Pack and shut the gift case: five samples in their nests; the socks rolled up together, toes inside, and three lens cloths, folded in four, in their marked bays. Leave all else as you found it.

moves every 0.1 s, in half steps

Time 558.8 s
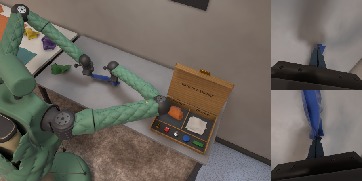C552 R474844551507596527522472594002e545768437 L421844565508596526525473593002e319714577

R494514469507500496500 L485518468510498500500e495564527
R495516466509500496500 L485520468510498500500
R495516466509500496500 L485520468510500500500
R495516466509500496500 L485520468510500500500
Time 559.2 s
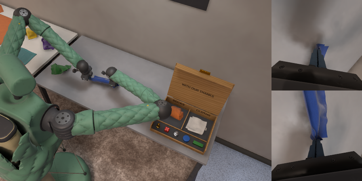C552 R472848545508594533521466592002e546770431 L420848559510594533524466591002e319722580

R495518466509500496500 L485520468510500500500
R494518469509500494500 L484520471510498500500
R494518471509500494500 L484520471510498498500
R494516469509500496500 L483522469510500498500
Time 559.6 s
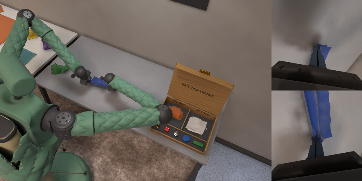C552 R471852539510591539520460589002e547774425 L418852552511591539523459588002e324725580

R494516469509500496500e503512477 L486522470510500500500e535518501
R495516468509500496500 L486520470510498500500e540516498
R496516470509500496500 L486518472510498500500
R496516472507500496500 L484516473508500500500
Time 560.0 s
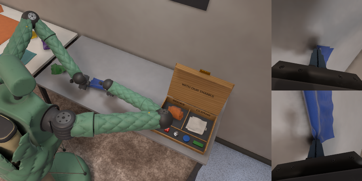C552 R470856533511589545520454587002e548777420 L417855547513589545522454586002e330728580

R496510480505500495500 L485514479506500501500
R497506486505500495500 L489510486
L491504494502498502500
R503498495
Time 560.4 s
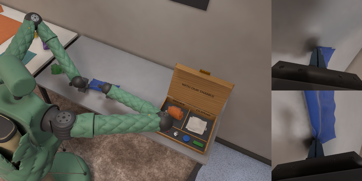C552 R468858530512586549519450584002e548779417 L416858544514587548522450584002e333730580

hold
hold
hold
R502490500496500499500 L492492502496500503500
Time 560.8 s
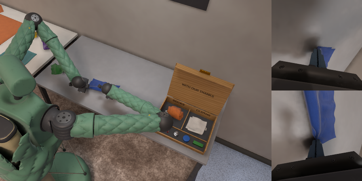C552 R469858530512587549519450585002e548779417 L416858543514587548522450584002e334730580

R502480502492500500500 L493484504493500504500
R503468504488500500500 L493470506489498504500
R503458505484502503500e500470520 L495462505485498505500e471470496
R506452507482502504500 L495454507483498506500
